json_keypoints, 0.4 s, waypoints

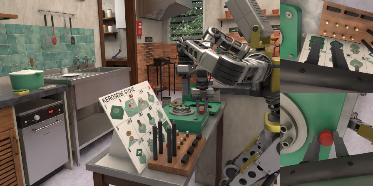R 303 68 845, 0 0 -100, -91 -41 0, 29. L 318 312 995, 0 0 -100, 0 100 0, 24. Base. Camera 35 1324 1207, 44 -87 -20, -90 -44 -4
{"right": {"points": [302.8, 67.9, 965.3, 325.0, 78.2, 845.3, 280.4, 57.9, 845.3]}, "left": {"points": [318.1, 312.2, 1114.8, 317.8, 334.2, 994.7, 317.8, 289.7, 994.8]}, "base": [0.0, 0.0, 0.000]}

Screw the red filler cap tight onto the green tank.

{"right": {"points": [303.2, 66.8, 964.3, 316.9, 95.8, 844.3, 289.3, 38.1, 844.2]}, "left": {"points": [318.2, 312.0, 1114.9, 317.9, 334.0, 994.9, 317.9, 289.6, 994.9]}}
